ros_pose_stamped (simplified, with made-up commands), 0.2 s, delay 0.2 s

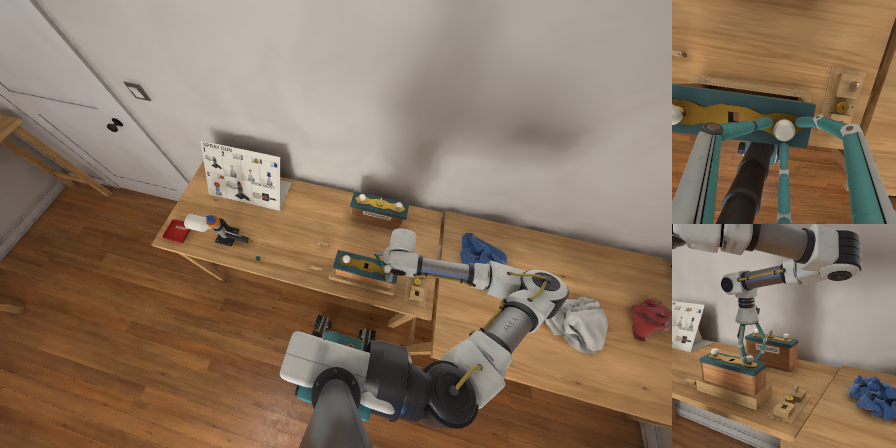R 401 -108 180, 0 0 -100, -37 -93 0, 41, tips 0 -27 200, 23 13 200, -23 13 199. Base. Camera 36 9 1246, 43 12 -89, 27 -96 0
pose: {position: {x: 0.4011, y: -0.1076, z: 0.1795}, orientation: {x: 0.982, y: -0.187, z: 0.001, w: 0.001}}
gripper: {position: 0.0407}
thumb: {thumb_x: 0.0000, thumb_y: -0.0267, thumb_z: 0.1995}
index: {index_x: 0.0233, index_y: 0.0135, index_z: 0.1997}
middle: {middle_x: -0.0231, middle_y: 0.0133, middle_z: 0.1994}
base: {forward: 0.0000, left: 0.0000, turn_left: 0.000}

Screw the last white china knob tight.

pose: {position: {x: 0.4023, y: -0.1082, z: 0.1795}, orientation: {x: 0.934, y: -0.357, z: 0.000, w: 0.001}}
gripper: {position: 0.0291}
thumb: {thumb_x: 0.0000, thumb_y: -0.0199, thumb_z: 0.1995}
index: {index_x: 0.0170, index_y: 0.0097, index_z: 0.1997}
middle: {middle_x: -0.0189, middle_y: 0.0112, middle_z: 0.1994}
